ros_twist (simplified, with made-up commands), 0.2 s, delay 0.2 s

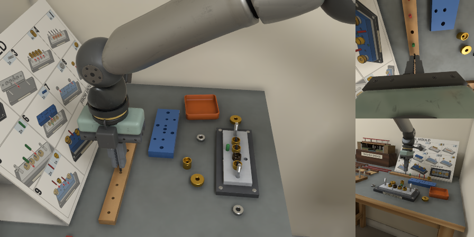R 704 -107 51, 0 0 -100, -100 0 0, 4. Base. Camera 546 321 532, 7 -76 -64, -100 -9 0

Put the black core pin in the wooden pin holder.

twist: {linear: {x: 0.000, y: 0.001, z: -0.006}, angular: {x: 0.00, y: 0.00, z: 0.00}}
gripper: {position: 0.000}
cmd_vel: {linear: {x: 0.000, y: 0.000}, angular: {z: 0.00}}
